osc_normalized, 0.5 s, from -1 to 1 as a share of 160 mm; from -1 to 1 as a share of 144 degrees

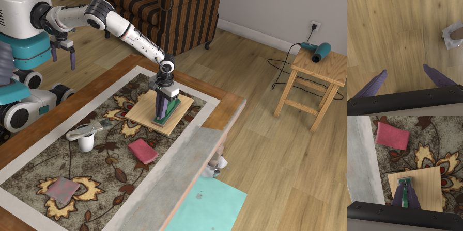R 112 -737 578, 1 0 -100, 24 97 0, 13. L 368 58 374, 0 0 -100, 0 -100 0, 128. Base. Camera -886 -1222 1528, 70 30 -65, 48 -87 12

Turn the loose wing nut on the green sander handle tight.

[0.001, 0.001, 0.034, -0.004, 0.000, 0.442, 0.84, 0.000, 0.000, 0.000, 0.000, 0.000, 0.000, -1.00, 0.000, 0.000, 0.000]
